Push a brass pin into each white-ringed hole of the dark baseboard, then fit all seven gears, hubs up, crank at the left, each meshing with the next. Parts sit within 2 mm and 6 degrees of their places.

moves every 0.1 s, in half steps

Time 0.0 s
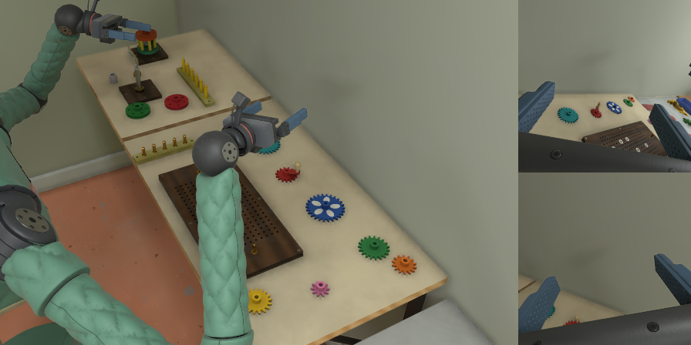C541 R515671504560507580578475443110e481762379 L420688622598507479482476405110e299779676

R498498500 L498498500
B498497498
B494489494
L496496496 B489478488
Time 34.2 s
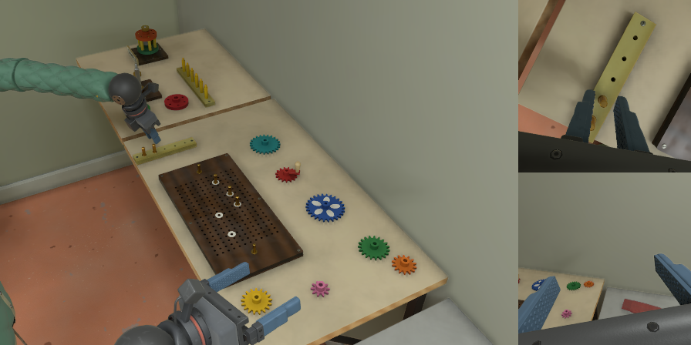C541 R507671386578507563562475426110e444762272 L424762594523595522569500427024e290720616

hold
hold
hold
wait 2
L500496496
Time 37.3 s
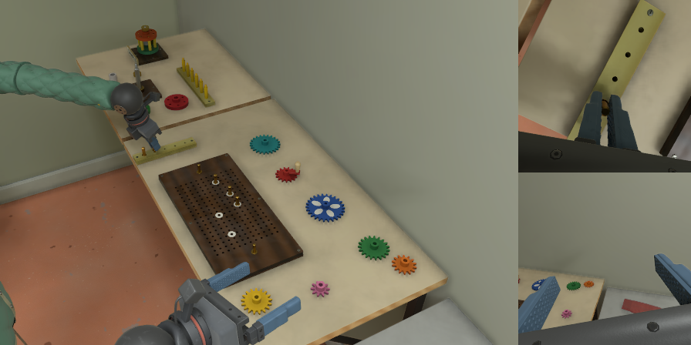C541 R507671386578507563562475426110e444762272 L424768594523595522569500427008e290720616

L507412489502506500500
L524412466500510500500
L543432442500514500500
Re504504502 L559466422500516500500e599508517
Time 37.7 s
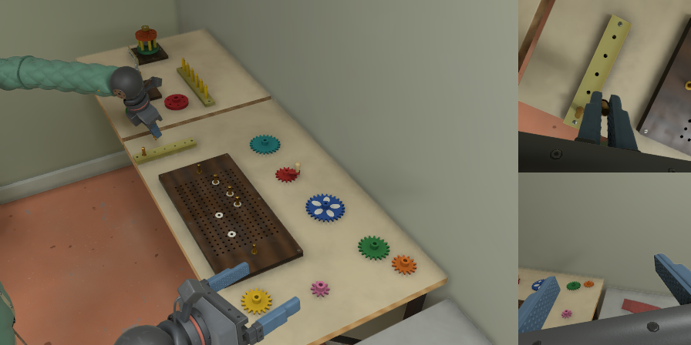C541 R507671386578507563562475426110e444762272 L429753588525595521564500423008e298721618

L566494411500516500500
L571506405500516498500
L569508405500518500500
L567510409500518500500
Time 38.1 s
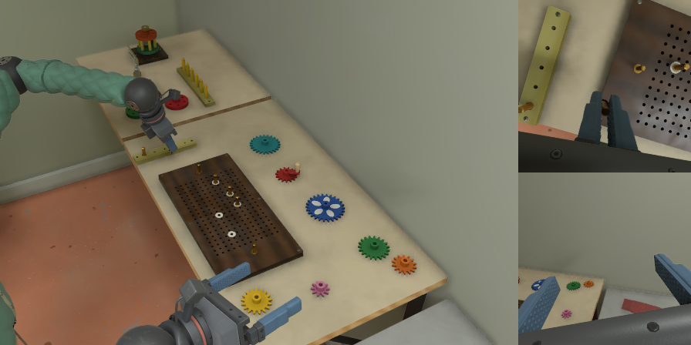C541 R507671386578507563562475426110e444762272 L443753570527595518554501416008e319723620

L566510411500516500500
L566510411500516498500
L567510409498516498500e616512485
L566510411498516500500e615508481
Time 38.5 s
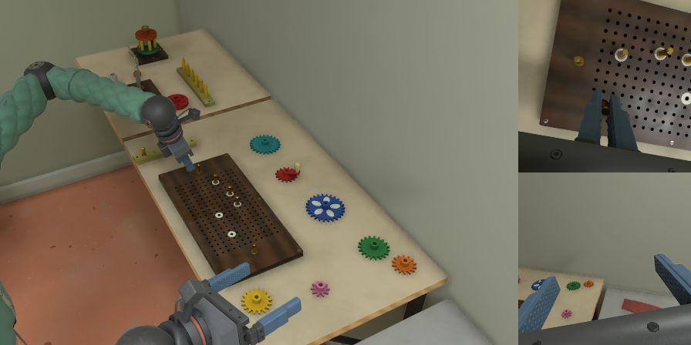C541 R507671386578507563562475426110e444762272 L457756552529595514544500410008e342726618

L566508413500516500500
L564510413500516498500
L564512413500516498500
L557522420500512500500
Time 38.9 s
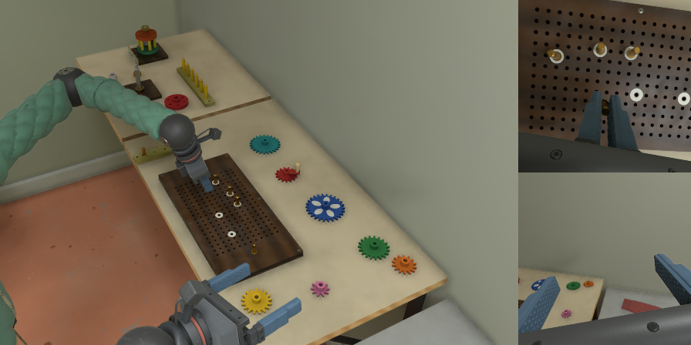C541 R507671386578507563562475426110e444762272 L471759534530595511534500406008e364728613

L548530435500508500500
L526532463e547518479
Re507508509 L508526487e515510490
L498514500
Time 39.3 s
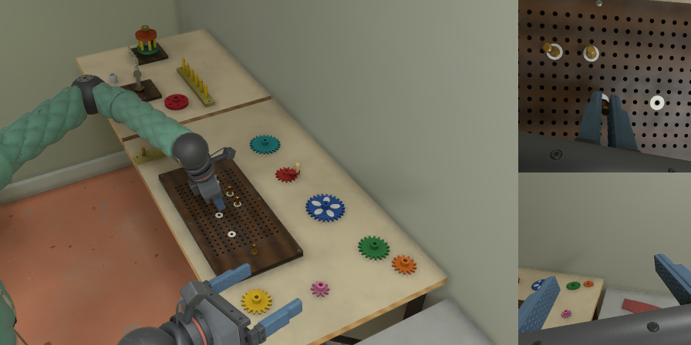C541 R508671386578507563562475426110e444761272 L478765524530595510531501405008e374731609

hold
hold
L498498502
hold
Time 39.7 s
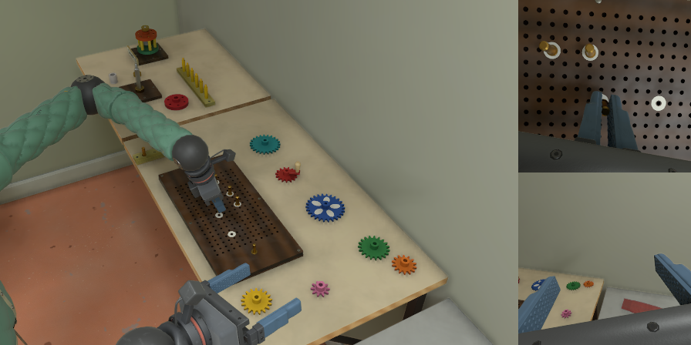C541 R507671386578507563562475426110e444762273 L478766524530595510530500405008e375731609

hold
L498498504
L495498506
L495498506
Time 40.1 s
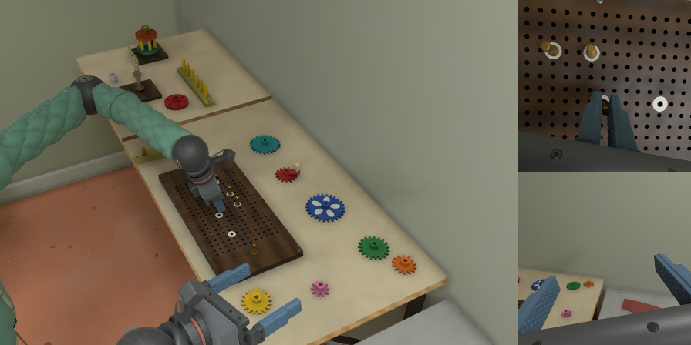C541 R507671386578507563562475426110e444762273 L478766525530595510531500405008e374731609

hold
hold
hold
L498504498
L498510498
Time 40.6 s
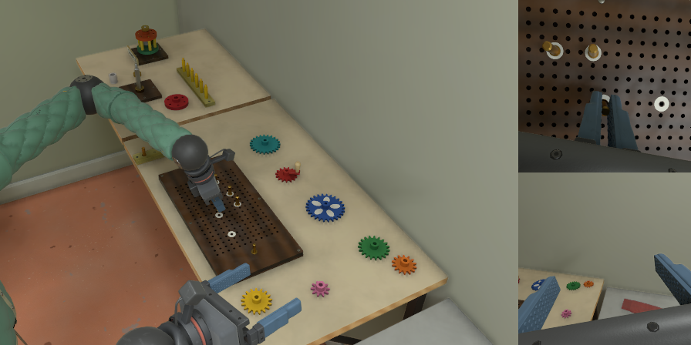C541 R507671386578507563562475426110e444762273 L478767525530595510531500405008e374732609

L498514498
L498516500
L498516502
L498518502
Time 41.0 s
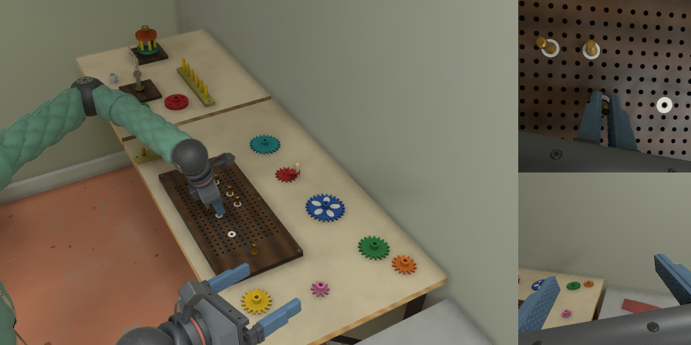C541 R507671386578507563562475426110e444762273 L478769524531595510531500405008e374733609

L498522502498500502500
L498526502
hold
L498518502
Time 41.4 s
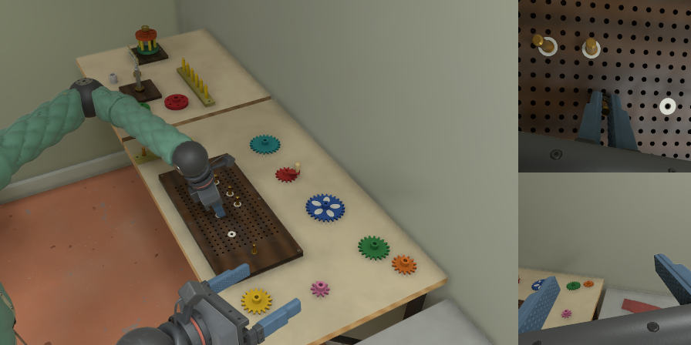C541 R507671386578507563562475426110e444762273 L478771525531595510531500405008e373734609

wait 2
L498508502
L498502502500500502515
L498500502
hold
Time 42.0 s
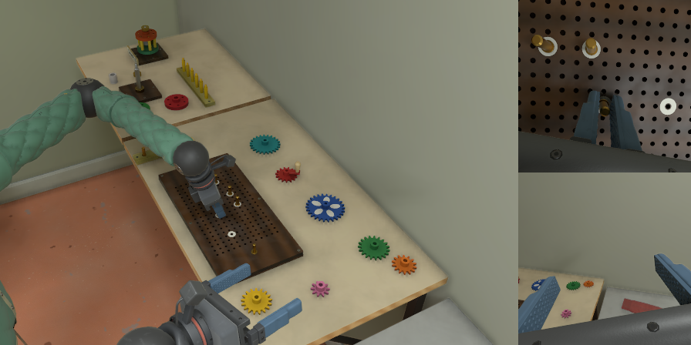C541 R508671386578507563562475426110e444762273 L478771525530595509530500405023e374734609

hold
L498492500
L498470500
L498446500
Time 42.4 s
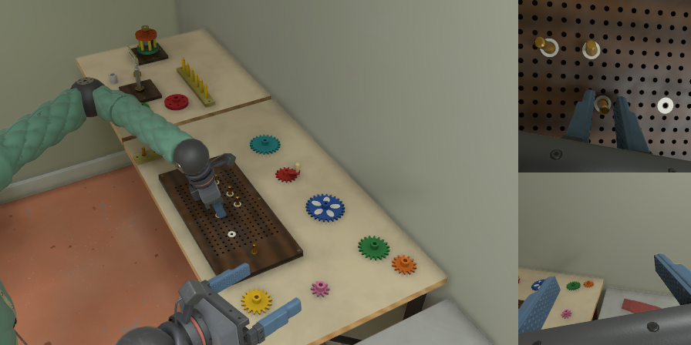C541 R507671386578507563562475426110e444762273 L478768525530595509530500405023e374733609

L496414504
L489404511e506458499
L464422538500496498500e466462514
L436462567500490500500
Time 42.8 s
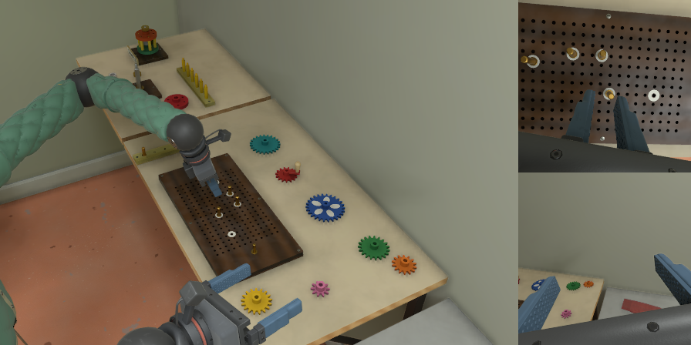C541 R508671386578507563562476426110e444762272 L473752529530595510532500405023e372725610

L418496585500484500500
L418506589500480500500
L418512587500480500500
L418512587500480500500
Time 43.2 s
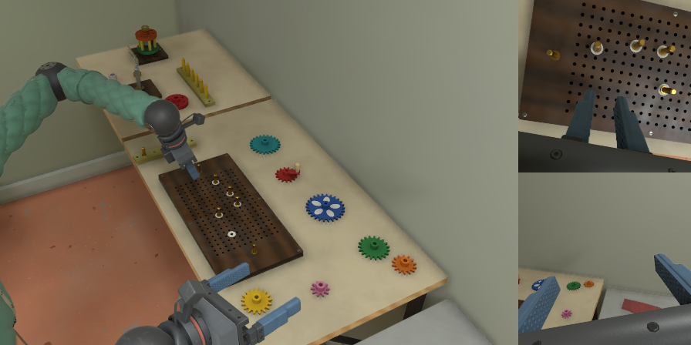C541 R507671386578507563562475426110e444762272 L457754547529595514544500410023e348725617

L418512585500480500500
L418512587500480500500
L416510589500480500500
L418510585500482500500
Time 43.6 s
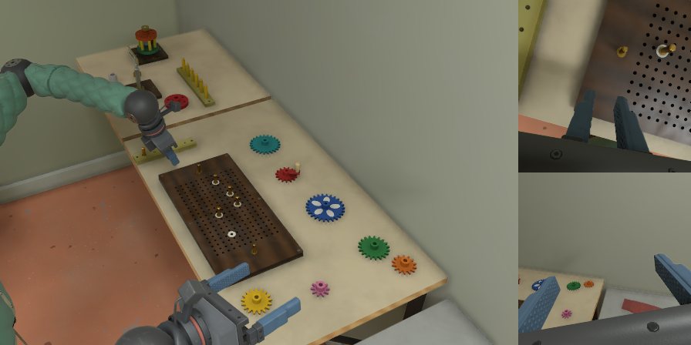C541 R507671386578507563562475426110e444762272 L440757565527595518557499418023e322724620

L418510587502480500500
L418512587502480502500
L420512584500482500500
L423512580500484500500
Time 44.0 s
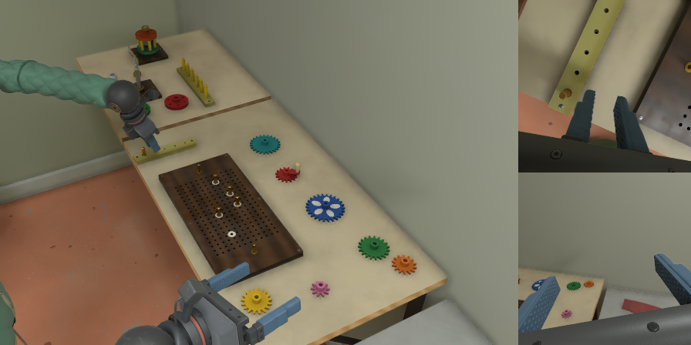C541 R507671386578507563562475426110e444762273 L424760583524595521567500426023e297721618

L439512562500488500500
L457512541
L480508520
hold
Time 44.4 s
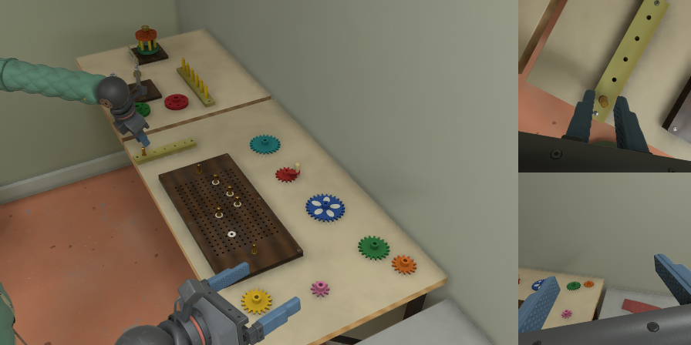C541 R507671386578507563562475426110e444762273 L416762591523595522570500428023e283718614

hold
hold
hold
hold
L498496496
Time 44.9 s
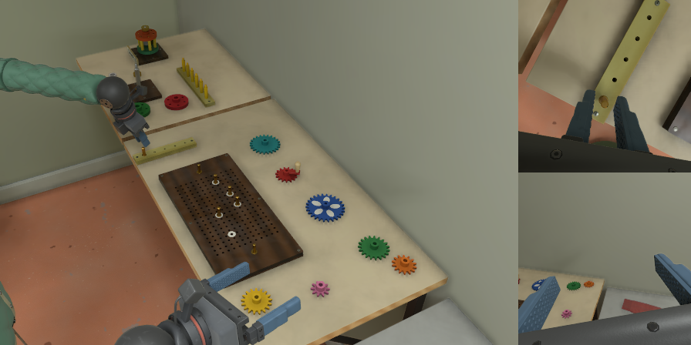C541 R507671386578507563562475426110e444762273 L416762591523595522570500428023e283718614

L501496494
hold
hold
hold
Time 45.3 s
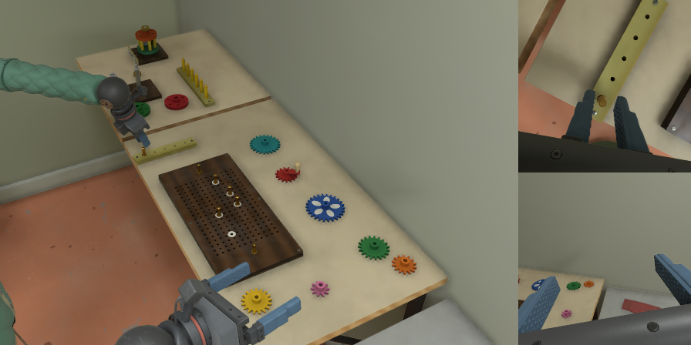C541 R507671386578507563562475426110e444762273 L417762590523595522570500428023e283718614

L498512498
L500526496
L500534498
L498532498
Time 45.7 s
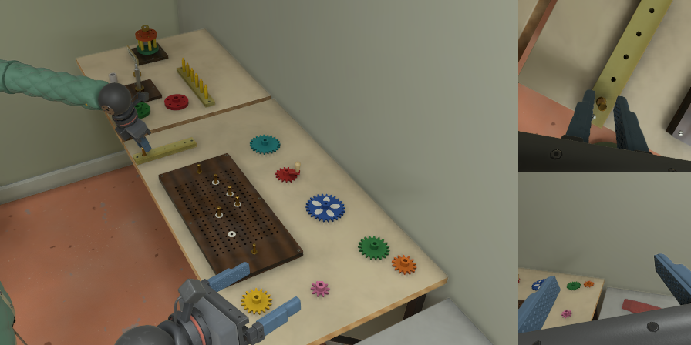C541 R507671386578507563562475426110e444762273 L417768590523595522570500428023e284718614

L498526498
L498518498e509510505
Le509510505
L498502500
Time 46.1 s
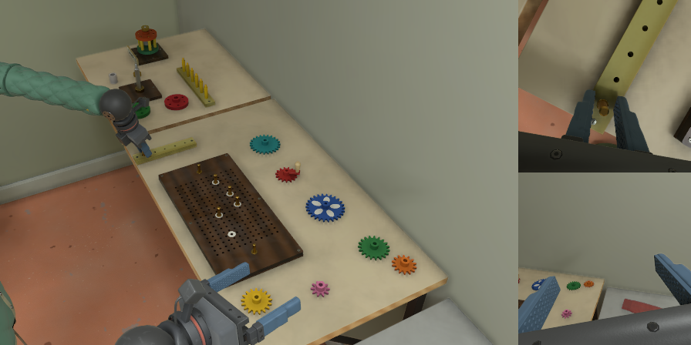C541 R507671386578507563562475426110e444762273 L417771590523595522570500428023e283719614

hold
L498498498500500500476
hold
hold
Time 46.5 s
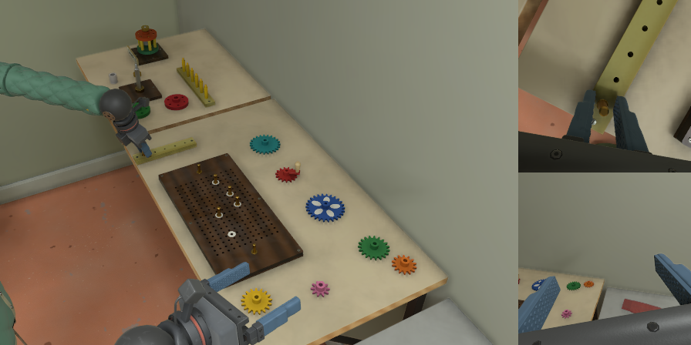C541 R507671386578507563562475426110e444762273 L417772590523595522570500428012e283719614

hold
hold
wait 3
L498480498
L503460494
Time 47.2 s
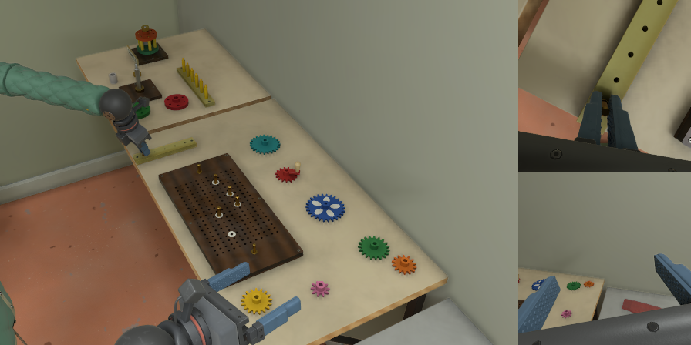C541 R507671386578507563562475426110e444762273 L417771590523595522570500428008e283719614

L517442476500502500500
L537438454500506500500
L556456432500512500500
L567474419500516500500e614518525
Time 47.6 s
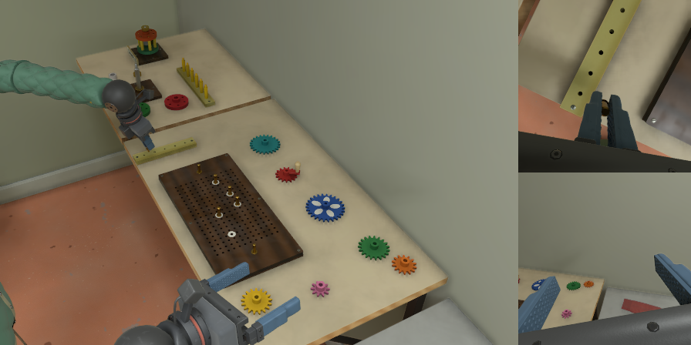C541 R507671386578507563562475426110e444762273 L424760582524595521567500425008e294721617

L570490413500518500500e623514518
L570492411500518500500
L570494411500518498500
L570496413500518498500
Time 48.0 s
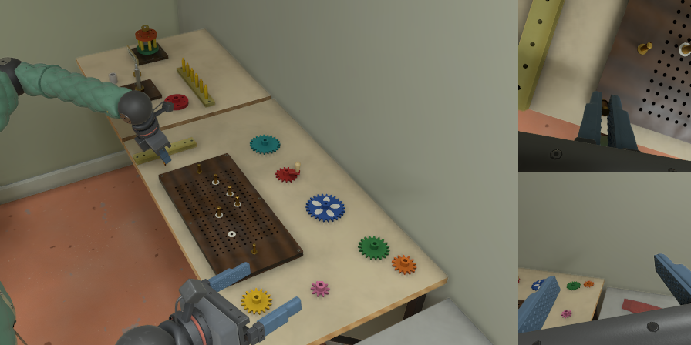C541 R507671386578507563562475426110e444762273 L439759564526595518557500418008e318724620

L570496413500518500500
L572494414500518500500e628510490
L572494414500518498500
L570494413500518498500
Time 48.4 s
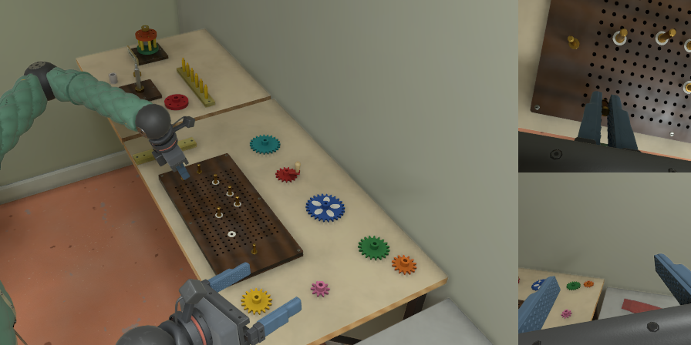C541 R507671386578507563562475426110e444762273 L454759547528595515546500411008e342726618

L570494411500518500500
L570492415500516500500e620508467
L572494412500518500500e621504461
L572494412498518498500e613504458
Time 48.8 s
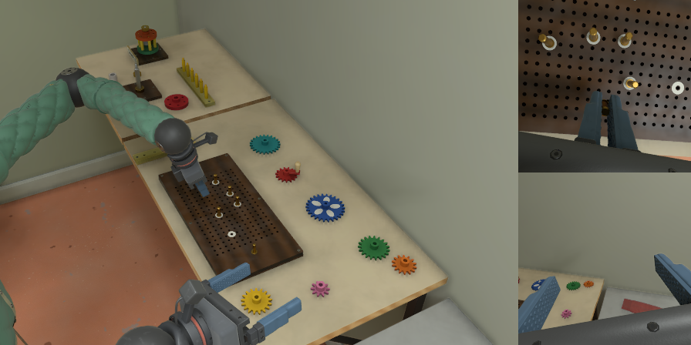C541 R507671386578507563562475426110e444762272 L469758529529595512534501406008e367727612

L570496413498518498500
L570498415500518498500
L563514425500514500500
L547534441500508500500
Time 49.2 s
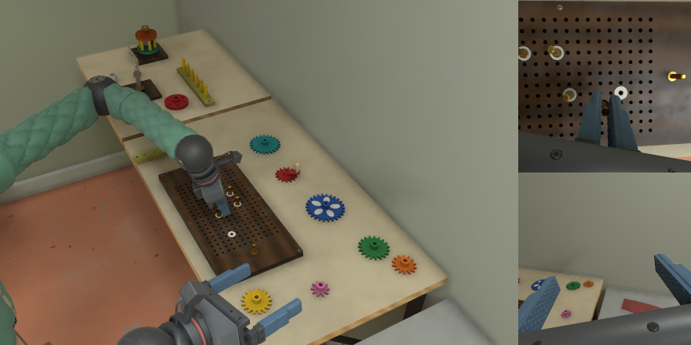C541 R508671386578507563562476426110e444762273 L483759511531595508523501403008e387729603

L526540465498504498500
L509534489
L498518500
L496504502500500500500
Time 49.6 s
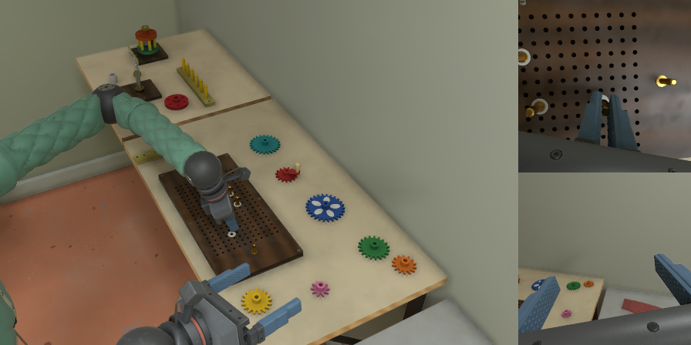C541 R507671386578507563562475426110e444762273 L487766507532595507521500402008e391733600

hold
hold
hold
hold
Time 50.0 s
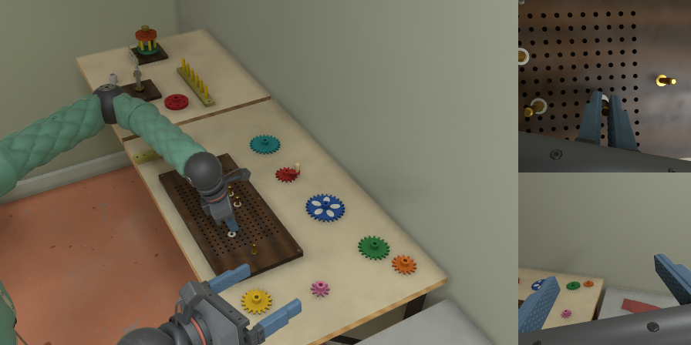C541 R507671386578507563562475426110e444762272 L487766507531595507521500402008e392733600

L498496504
L495496506
hold
hold
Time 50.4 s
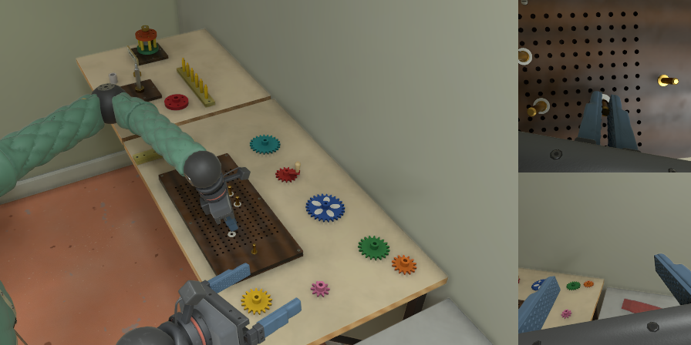C541 R507671386578507563562475426110e444762273 L487766507531595507521500402008e391733600

L498498502
hold
L498500502
L498506500
L498512498
L498514498e504502498
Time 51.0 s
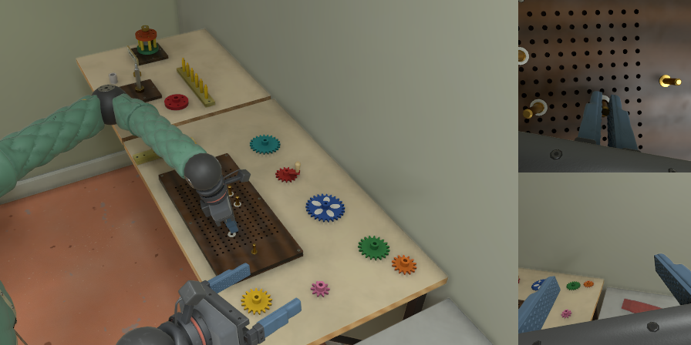C541 R507671386578507563562475426110e444762273 L487768507531595507521500402008e391734600

L498514500e504506496
L498514502e502508498
L498518502e505514494
L498524502
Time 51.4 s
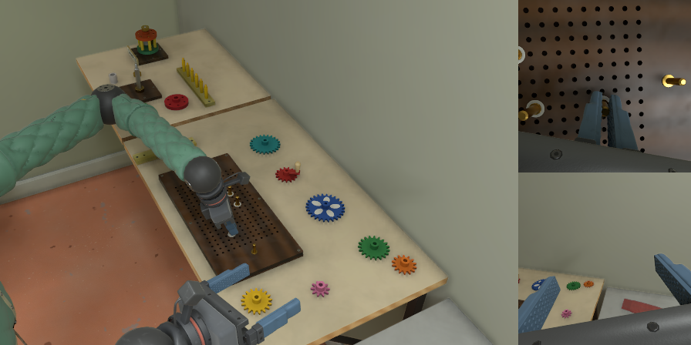C541 R507671386578507563562475426110e444762273 L487770507532595507521500402008e391734600

L498524502
hold
hold
hold
L498508502
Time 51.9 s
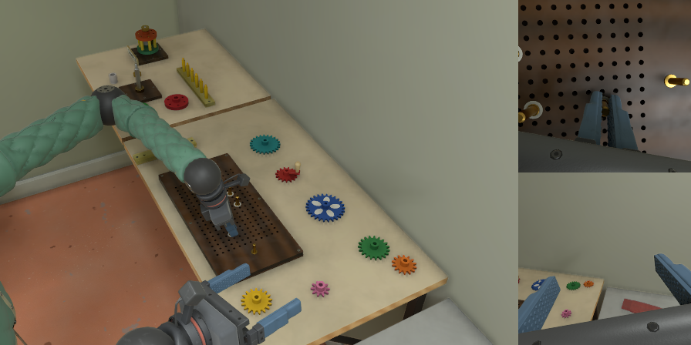C541 R507671386578507563562475426110e444762273 L487771507532595507521500402008e391735600

L500502502500500500515
L500500502
hold
L496496500
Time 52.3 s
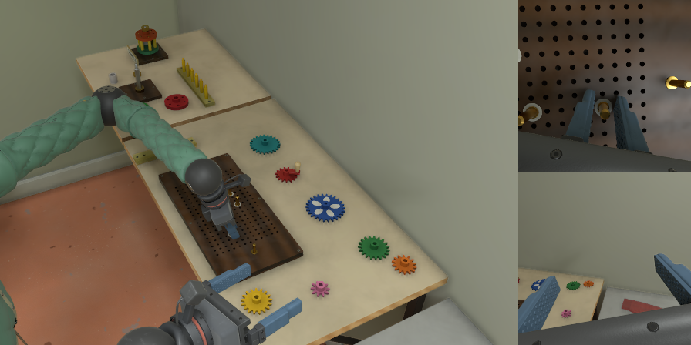C541 R508671386578507563562475426110e444762273 L487772507532595507521500402023e391735600

L496490500
L496474500
L498452502
L498426502
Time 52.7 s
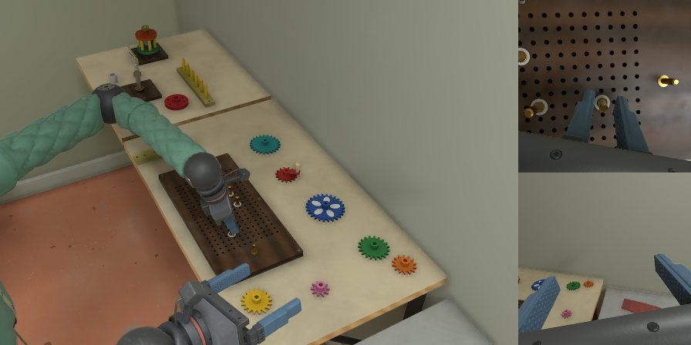C541 R507671386578507563562475426110e444762273 L487765507532595507521500402023e391733600

L506412505500500500518
L536430518
L570466536500498500500e528484483
L591498546e528496483
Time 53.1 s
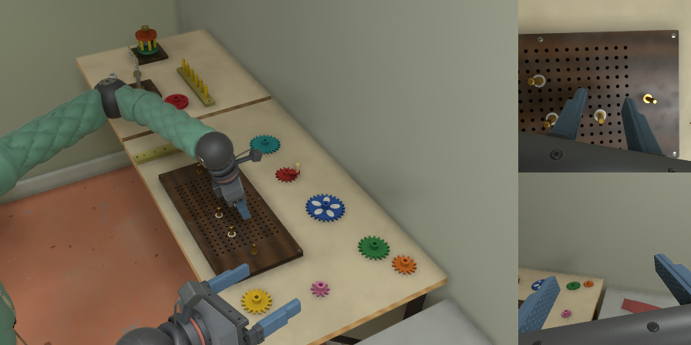C541 R507671386578507563562475426110e444762273 L497754511531595507522500402041e395727598

L595510549500496498500
L593516549
L591514548500496496500
L593516549502496496500
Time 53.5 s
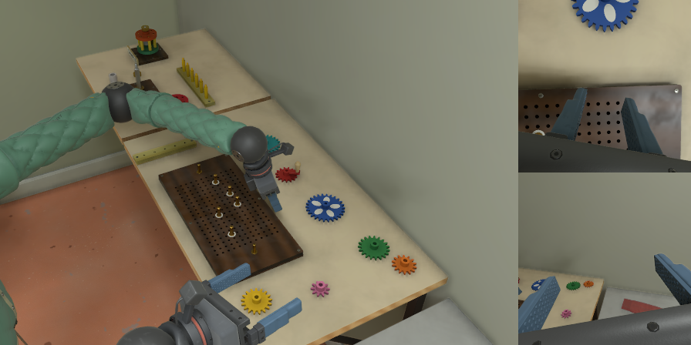C541 R507671386578507563562475426110e445762273 L517758521532594508524500403041e400728595

L595518547502496496500
L595518547
L595516549500496496500
L591516548500496496500
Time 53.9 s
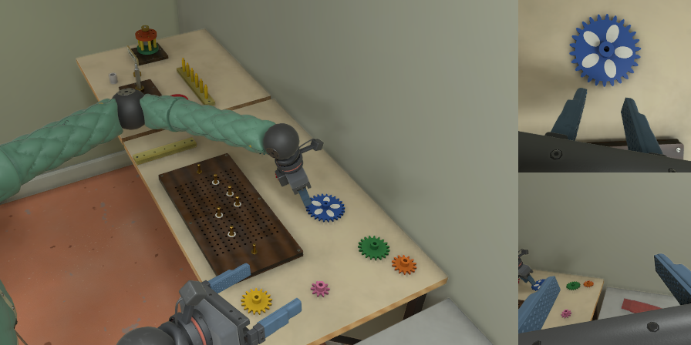C541 R508671386578507563562475426110e444762273 L537761531533594509527500404041e408729588

L585518546
L567518534500498498500
L544516523
L521510514
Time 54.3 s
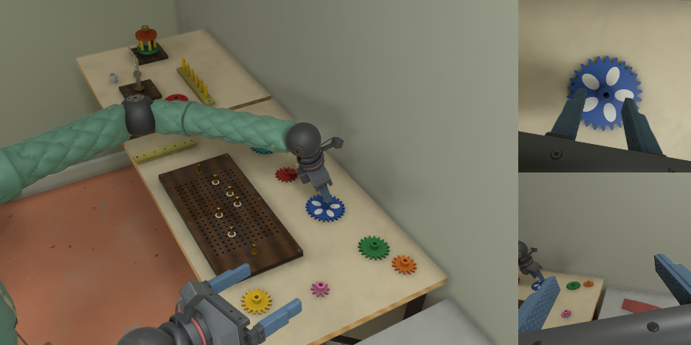C541 R508671386578507563562475426110e444762273 L549765537533594509528500404041e415730582

L505502507
hold
hold
hold
hold
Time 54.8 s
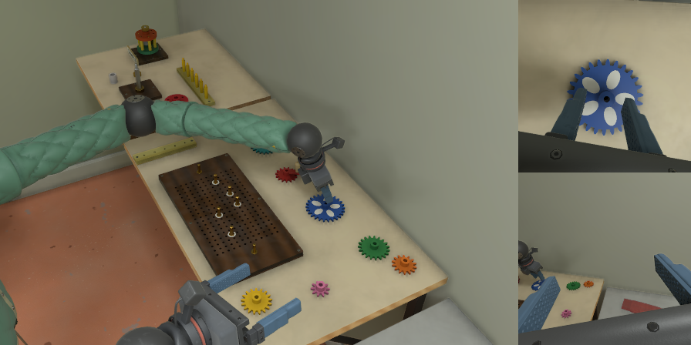C541 R507671386578507563562475426110e444762273 L550766537533594510528500404041e416730582

L498498500
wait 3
L500510498500500500495e509504489
L505522494
L505530494
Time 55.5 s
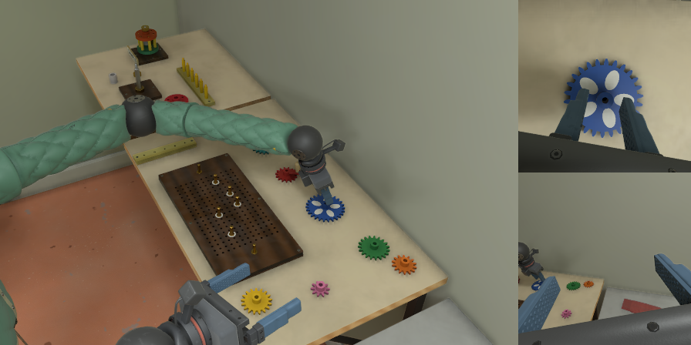C541 R507671386578507563562475426110e444762272 L550768536533594510528500404036e416731581

L502530498
L500524502500500498500
L498516502
L496508500
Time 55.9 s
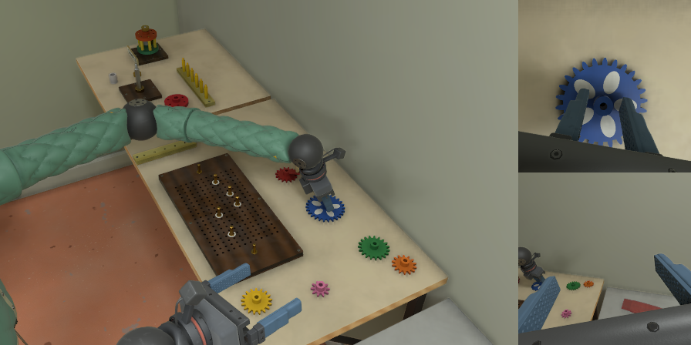C541 R507671386578507563562475426110e444762273 L551774536534594510528500404036e416733581

hold
hold
L498496502
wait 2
L498496502
L498496504
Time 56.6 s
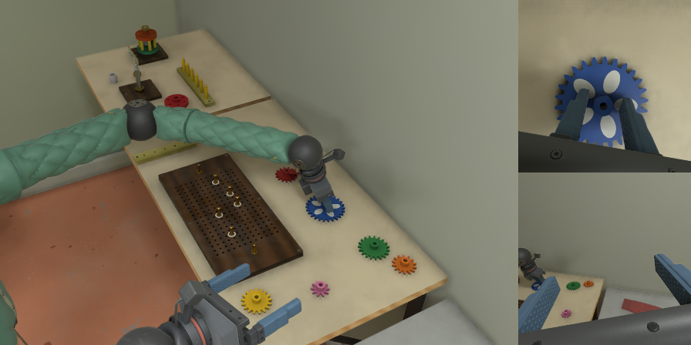C541 R507671386578507563562475426110e444762272 L551774536534594510528500404036e416734581

hold
hold
hold
L498496500500500500463
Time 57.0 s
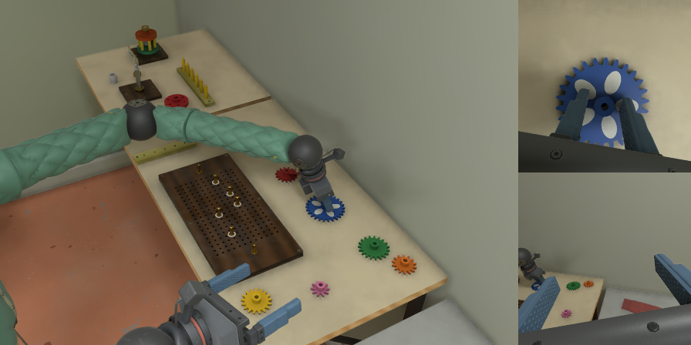C541 R507671386578507563562475426110e444762272 L551774536534594510528500404036e416734581

hold
hold
hold
L496494502
L496472502
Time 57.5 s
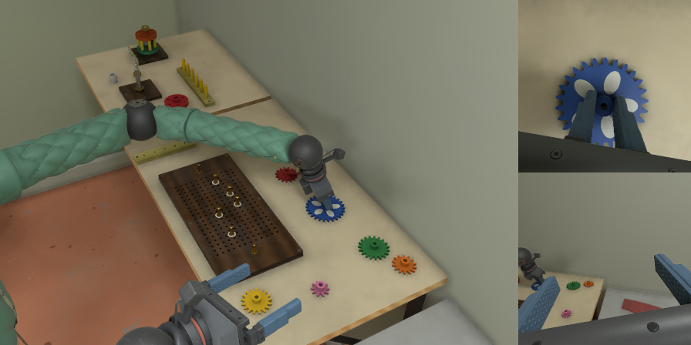C541 R507671386578507563562475426110e444762273 L551774536534594510528500404020e416733581

L494446497
L480420484500502500500
L460414465500504500500
L436434446500506500500
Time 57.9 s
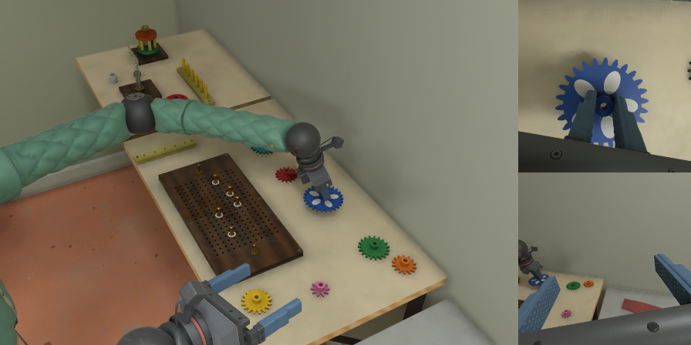C541 R507671386578507563562475426110e444762272 L547760533534593510527500404020e415728582

L419466433500506500500
L410484423500506502500
L410490421498506502500
L408494419498506502500
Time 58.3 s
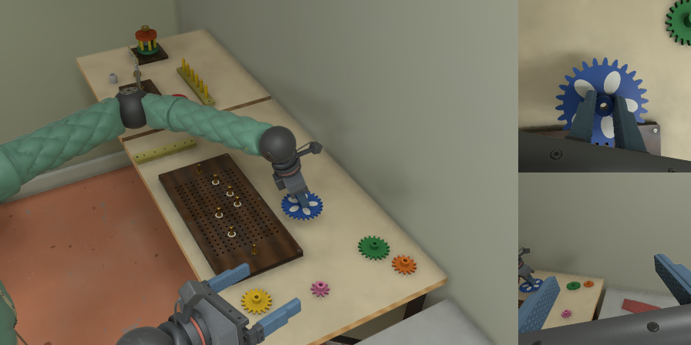C541 R507671386578507563562475426110e444762273 L531756518535593508522501403020e411727586

L406494419500506500500e493504505
L408492419500508500500e498500502
L408494419500508502500e502502498
L414504424e504510496
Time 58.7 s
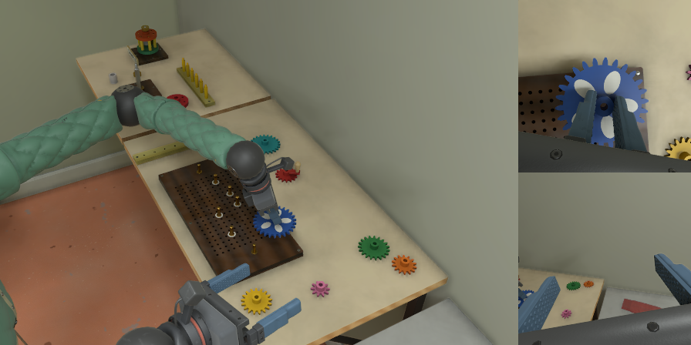C541 R507671386578507563562475426110e444762273 L512755501535593507518501402020e408727589

L425514435500504502500e504514496
L450524458
L476528481
L492518495498500500500
